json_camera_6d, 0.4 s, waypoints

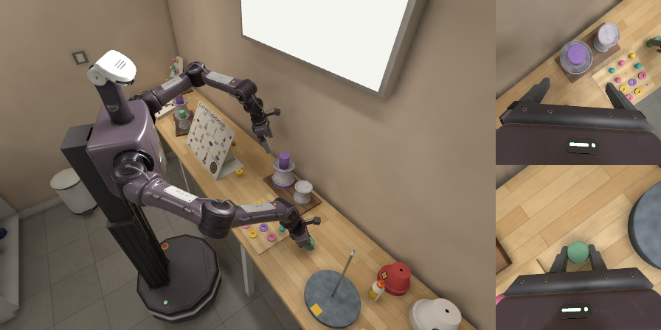R 264 330 1096, 52 61 59, 3 68 -73, 39. L 101 -105 1217, 38 71 59, -14 68 -72, 110. Base. Camera 1034, -4 -73 -68
{"right": {"position": [0.264, 0.330, 1.096], "rotation": [0.853, -0.402, -0.332, 0.035, 0.679, -0.734], "gripper": 0.039}, "left": {"position": [0.101, -0.105, 1.217], "rotation": [0.916, -0.190, -0.353, -0.138, 0.676, -0.723], "gripper": 0.110}, "base": [0.000, 0.000, 0.000]}

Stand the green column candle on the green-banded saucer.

{"right": {"position": [0.264, 0.318, 1.088], "rotation": [0.851, -0.408, -0.331, 0.039, 0.678, -0.734], "gripper": 0.033}, "left": {"position": [0.102, -0.105, 1.217], "rotation": [0.916, -0.190, -0.353, -0.138, 0.676, -0.724], "gripper": 0.110}, "base": [0.000, 0.000, 0.000]}
